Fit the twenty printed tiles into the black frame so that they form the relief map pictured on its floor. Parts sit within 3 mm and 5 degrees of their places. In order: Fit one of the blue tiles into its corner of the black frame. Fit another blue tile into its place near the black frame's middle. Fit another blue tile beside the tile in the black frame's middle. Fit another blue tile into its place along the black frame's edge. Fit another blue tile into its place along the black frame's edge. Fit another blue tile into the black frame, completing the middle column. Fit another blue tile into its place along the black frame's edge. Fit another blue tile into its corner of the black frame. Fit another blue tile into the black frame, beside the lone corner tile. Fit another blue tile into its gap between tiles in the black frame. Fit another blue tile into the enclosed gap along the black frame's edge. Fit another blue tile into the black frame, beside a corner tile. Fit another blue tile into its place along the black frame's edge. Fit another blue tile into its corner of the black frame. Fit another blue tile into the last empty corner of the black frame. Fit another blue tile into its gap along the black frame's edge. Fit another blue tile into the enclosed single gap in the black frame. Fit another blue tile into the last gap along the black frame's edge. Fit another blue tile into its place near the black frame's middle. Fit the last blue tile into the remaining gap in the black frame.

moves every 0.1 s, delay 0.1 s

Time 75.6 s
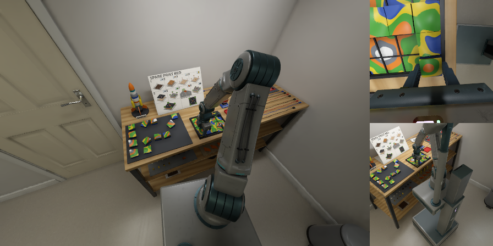C549 R530672378500600500532500405044e546541330

R500505500
R500506500
hold
hold
R500501500500500500511
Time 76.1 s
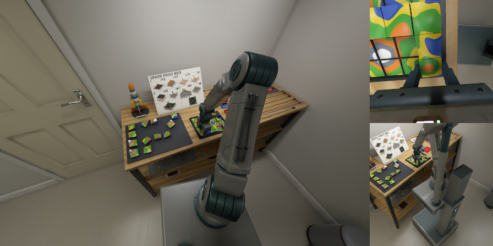C549 R531674378500600500532500405044e546543332

hold
R500500500
R500493500
R500483500
R496480498500504500500
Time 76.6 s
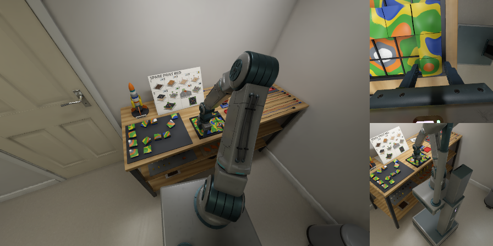C549 R531672378500600500532500405055e546542331

R489482496500509500500
R477486492500518500500
R465488487500529500500
R452491482500540500500
R442494479500548500500
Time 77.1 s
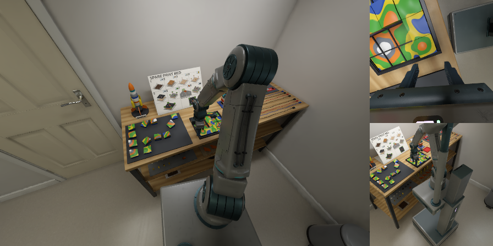C549 R519664373500600500498500400055e538536324

R437496478500551500500
R436498477500552500500
R437500476500553500500
R436501476500553500500
R436502477500553500500
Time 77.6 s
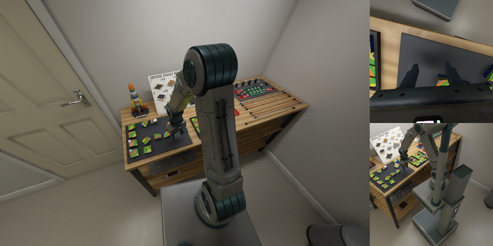C549 R485663361500600500416500445055e513533317

R436503477500553500500
R436504476500553501500
R436504476501553501500
R437504476500553500500
R437504476500553500500
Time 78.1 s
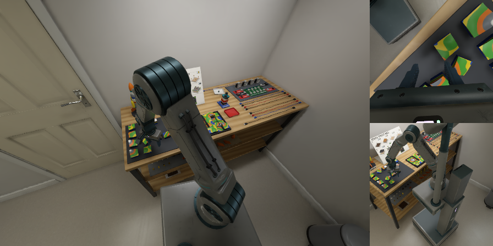C549 R450665349500600500409500540055e488537308

R443504479501548501500
R451504481501541501500
R465503487500530501500
R478502492500519500500
R490500496500509500500
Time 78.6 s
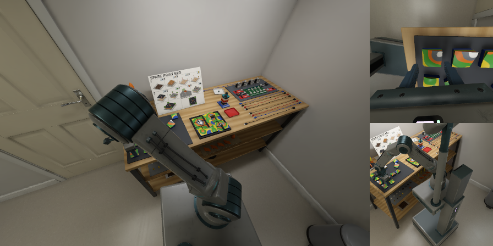C549 R425667340500600500460500592055e469546296

R497500498500503501500
hold
hold
hold
R500502500
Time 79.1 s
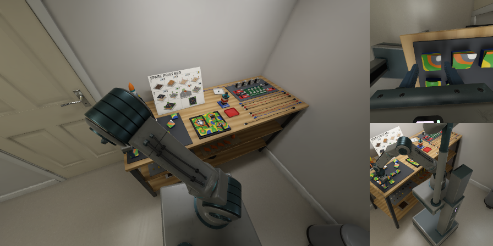C549 R423667339500600500465500594055e467547295

R500504500
R500505500
R500505500
R501506500
R501506500
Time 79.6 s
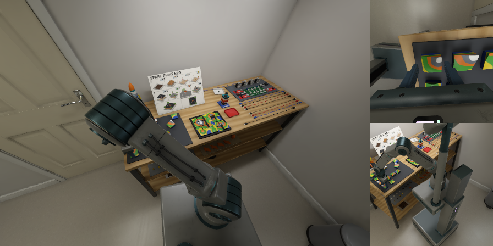C549 R423669339500600500465500594055e466548295

R500506500
R500506500
R500505500
R500505500
R500505500
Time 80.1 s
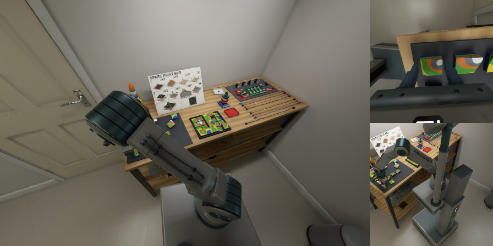C549 R423672339500600500465500594055e465550296

R500506501
R501504501
R501502500
hold
hold
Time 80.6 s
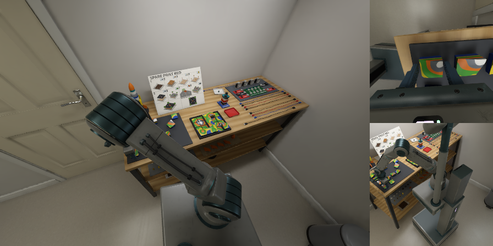C549 R423674339500600500465500594055e464551297

hold
R500500500500500500460
R500500500500500500460
R500500500500500500460
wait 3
R500500500500500500460
R500500500500500500490
R500497500500500500490
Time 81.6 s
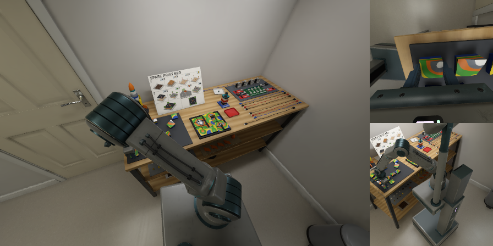C549 R423674339500600500465500594044e464551297

R500492500500500500490
R504486502500499500500
R509483504500498500500
R520481509500494500500
R532482515500490499500
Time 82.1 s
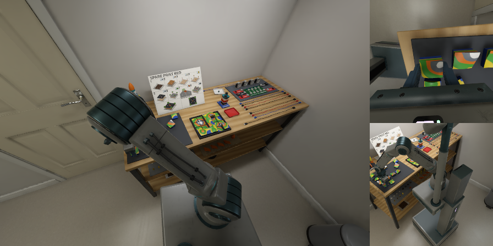C549 R426668340500600500462500593044e467548296

R545483521500487499500
R556484525500484500500
R562484528500482500500
R563486529500481500500
R562488529499481499500
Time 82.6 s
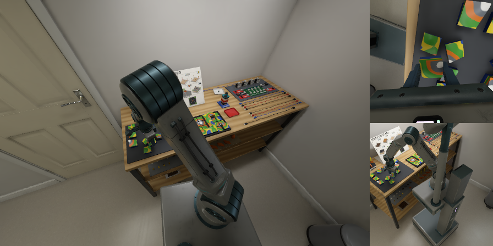C549 R453659353499600500438499578044e484537302

R562489528499481499500
R562490528500481499500
R563492528500481500500
R563494529500481500500
R563496529500482499500
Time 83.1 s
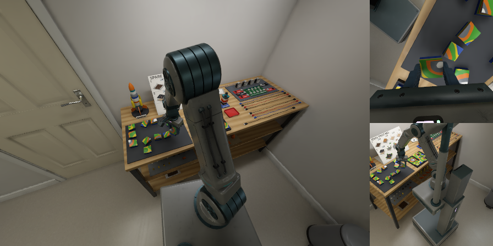C549 R487654368500600500414500551044e503532310

R562498528500481499500
R562499528500481500500
R563501528500481500500
R562504528500481500500
R562506528500481499500
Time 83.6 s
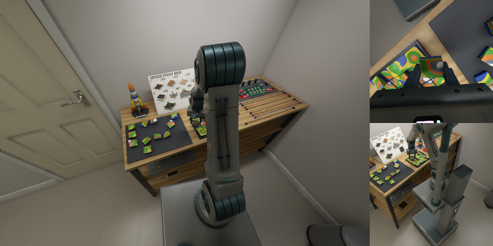C549 R518654382500600500402500522044e519533319

R562508529500481499500
R563509529500481500500
R562512528500481500500
R558515526501483500500
R549517522501485500500
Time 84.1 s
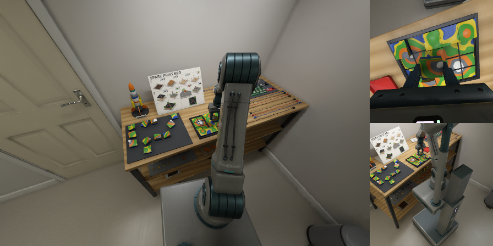C549 R555659398500600500401500483044e536542333

R538519517500488499500
R524521511500493499500
R512520506501496500500
R504515502
R501509500
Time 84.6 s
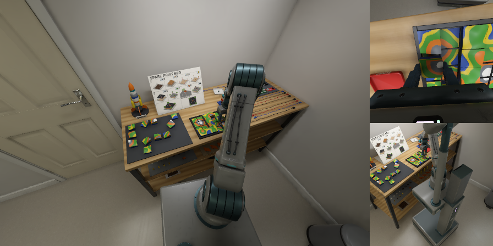C549 R570670405500600501405500468044e549553342

hold
hold
hold
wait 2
R500502498
R500503496
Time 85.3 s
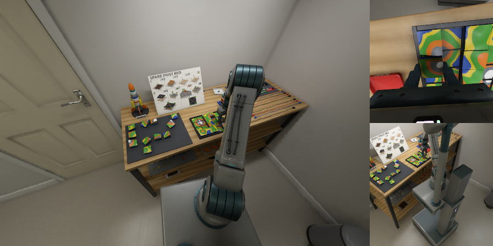C549 R570671405500600501405500468044e549554343

R500504496
R500504497
R500505499
R500506500
hold
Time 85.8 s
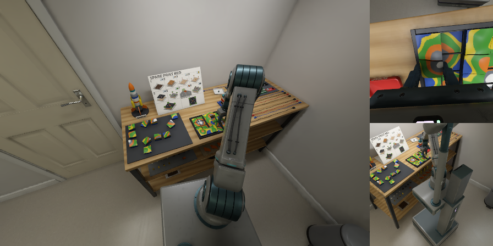C549 R570674404500600501405500468044e549555343

hold
R500500500500501500500
hold
R500500500500500500511
hold
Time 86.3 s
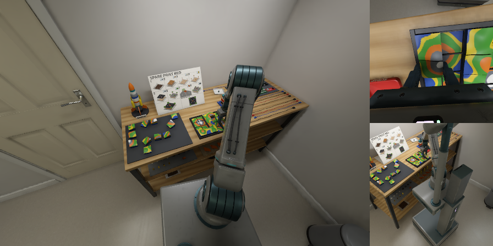C549 R570674404500600501405500469045e550555343

hold
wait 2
R500494500
R500488500
R500483500
R499481500
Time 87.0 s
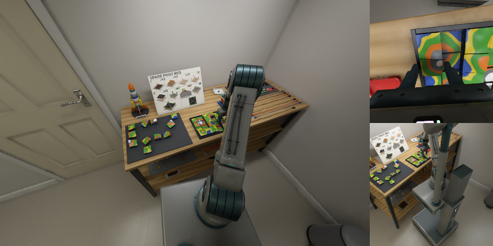C549 R570672404500600501405500469055e549554342

R494481500500501500500
R487483499500502500500
R473486498500503500500
R460488499500505500500
R446491498500507500500
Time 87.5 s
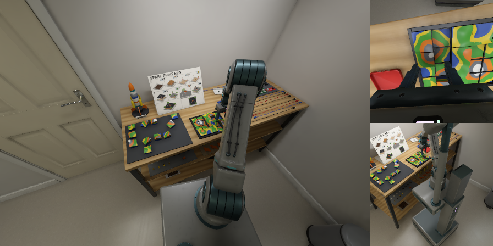C549 R564663403500600501404500471055e545548338

R438492498500508500500
R433494497500508500500
R432496497500508501500
R433498497500508501500
R433499497500508500500
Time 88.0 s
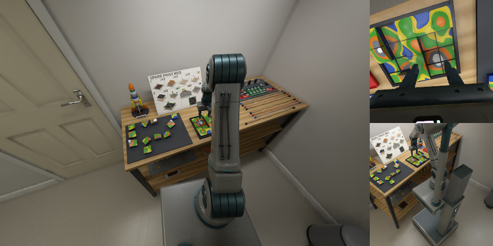C549 R531659402500600501401500485055e527544335

R433500497499508500500
R433501497500508500500e462506497
R433503498500509500500
R432504497500509500500
R433505497500508500500
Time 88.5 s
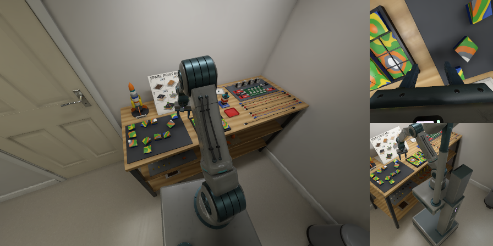C549 R498659401500600501400500499055e507546333

R434506497500508501500
R433506497500508501500
R433507497500508500500
R433507497500508500500
R434508497501508501500
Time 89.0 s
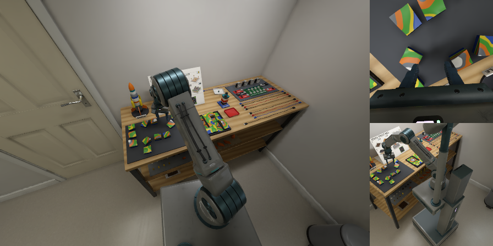C549 R458662399500600500401500516055e487556333

R441508497501507501500
R451508497500506500500
R466506499500505500500
R480505500
R491502500
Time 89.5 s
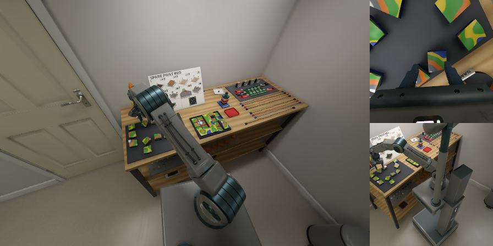C549 R429666398501600500404501529055e473570332

hold
hold
hold
hold
R500500500
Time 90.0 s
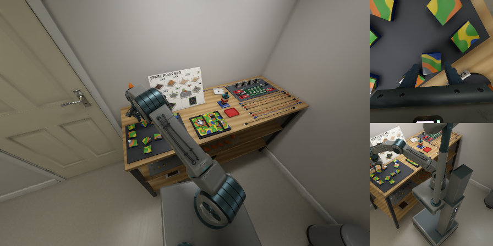C549 R426667398500600500404500529055e471571333

R500502500500501500500
R500505500
R500506500
R500505500
R500505500
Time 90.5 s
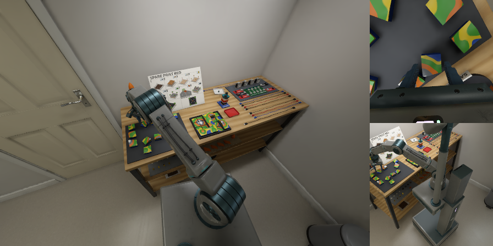C549 R426669398500600500405500530055e471572333

R500506500
R500506500
R500505500
R500505500500501500500
R500506500
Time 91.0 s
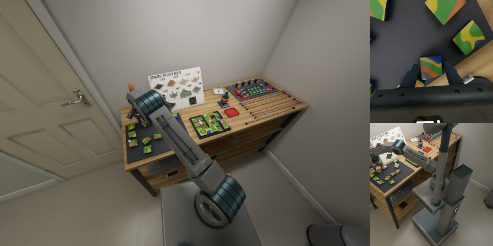C549 R426672398500600500405500530055e470574334

R500506500
R500504500
hold
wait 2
R501500500500500500460
R501500500500500500460
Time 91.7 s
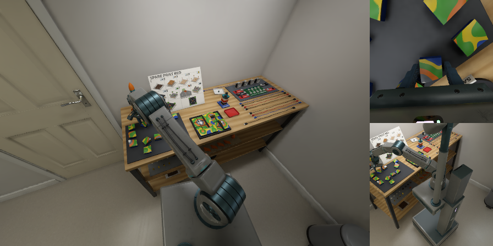C549 R426674398500600500405500531055e470575334

R500500500500500500460
R500500500500500500490
R500494500500500500490
R500484500500500500490
R504476500500501500500
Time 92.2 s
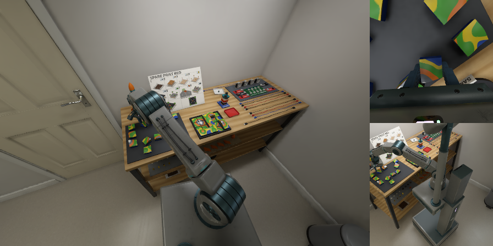C549 R426674398500600500405500531044e470575334

R510473500500502500500
R521475501500504500500
R535478501500507500500
R550482500500510500500
R561486501500513500500
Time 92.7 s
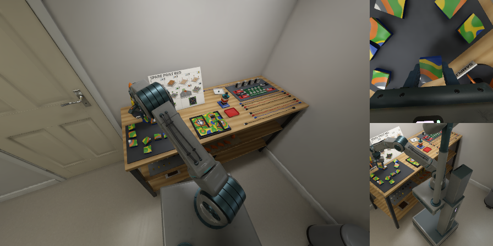C549 R435661398500600500407500537044e476563331

R567489501499514500500
R569492501499514500500
R569495501500514500500
R569498501500514499500
R569500501500513499500
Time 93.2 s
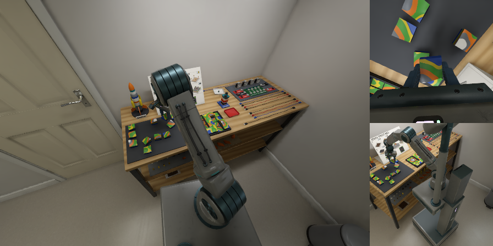C549 R471655399499600500419499559044e492549328

R568502502500513500500
R568504501500514500500
R569506501500514500500
R569508501499514499500e522500510
R569509501499514499500e521503512
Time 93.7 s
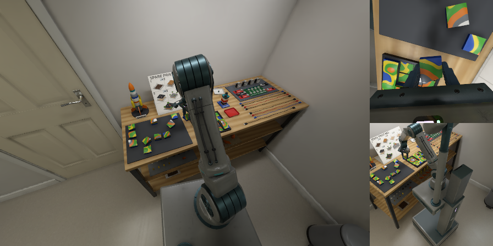C549 R508657399500600500437500578044e507544330

R567511501500514500500
R568511501500514500500
R564511500500513500500
R555512500500511500500
R541513501500508499500
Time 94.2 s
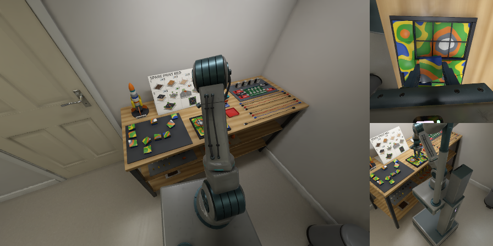C549 R544663399500600499460500591044e520547338

R526513501500505499500
R513509500501503500500
R505504500
hold
hold
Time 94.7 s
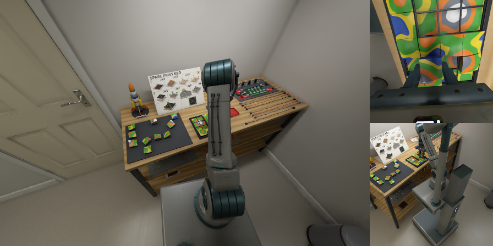C549 R558668400500600500468500595044e527551342

hold
hold
hold
R502500501
R504500502
R505501502
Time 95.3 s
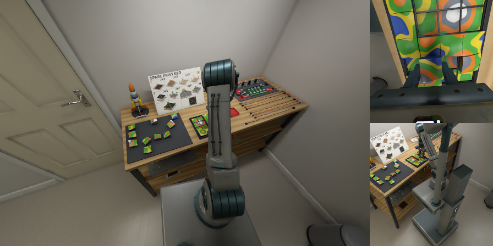C549 R558668400500600500468500595044e527551342

R503503501
R500504500
R500505499
R500506499
R500506500
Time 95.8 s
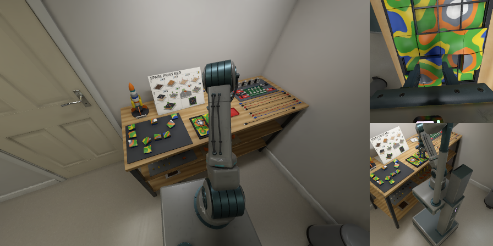C549 R559670400500600500468500595044e528552343

R500505500
R500505500
R500506500
R500506500
R500504500
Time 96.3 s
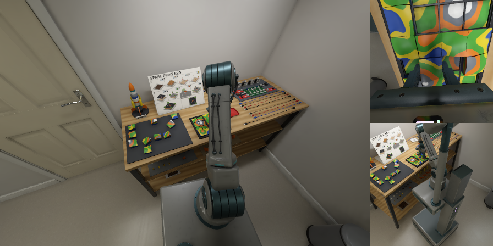C549 R559673400500600500468500595044e529554345

R500502500
R500501500
hold
hold
R500500500500500500511
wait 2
